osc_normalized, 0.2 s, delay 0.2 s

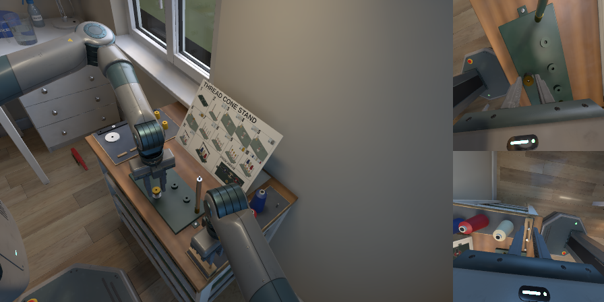R 470 -260 132, 0 1 -100, -100 -5 0, 22. L 471 53 60, 0 0 -100, 99 -16 0, 36. Base. Camera 269 -418 798, 52 46 -72, 75 -64 13

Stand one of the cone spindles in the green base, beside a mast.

[0.000, 0.000, 0.000, 0.000, 0.000, 0.000, 0.65, 0.000, 0.004, 0.002, -0.014, 0.002, 0.671, 0.43, 0.000, 0.000, 0.000]
